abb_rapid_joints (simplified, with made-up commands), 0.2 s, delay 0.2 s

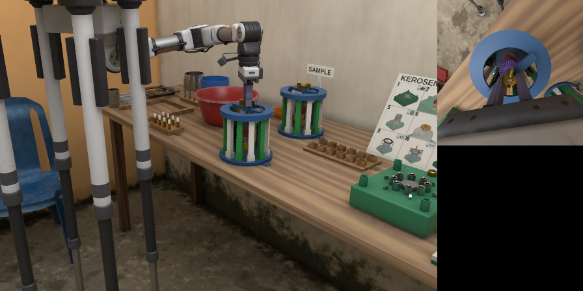R joints 36 95 81 106 82 98 105, 247 -483 193, 0 0 -100, 92 39 0, 25. Torso joints 645. Base. Camera -1099 -748 558, 90 24 -35, 26 -97 0
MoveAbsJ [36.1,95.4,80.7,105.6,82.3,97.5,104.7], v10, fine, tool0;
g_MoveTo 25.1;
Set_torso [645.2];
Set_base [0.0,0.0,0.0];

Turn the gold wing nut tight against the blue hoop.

MoveAbsJ [36.2,93.9,79.5,105.8,83.1,98.8,148.5], v30, fine, tool0;
g_MoveTo 0.2;
Set_base [0.1,0.2,0.0];
